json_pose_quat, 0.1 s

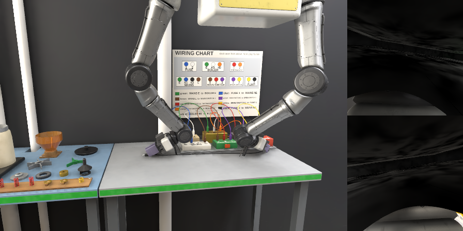R 151 -211 23, 30 -83 -47, 94 34 0, 11. L 184 333 23, 5 88 -47, -100 5 0, 11. Base. Camera -770 379 368, 97 -16 -19, -16 -99 0
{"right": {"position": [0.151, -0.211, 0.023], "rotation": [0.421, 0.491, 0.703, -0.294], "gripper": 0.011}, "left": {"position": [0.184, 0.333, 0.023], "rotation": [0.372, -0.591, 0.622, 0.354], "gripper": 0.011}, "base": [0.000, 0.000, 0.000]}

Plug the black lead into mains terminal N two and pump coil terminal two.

{"right": {"rotation": [0.420, 0.491, 0.704, -0.294], "gripper": 0.000}, "left": {"gripper": 0.000}}
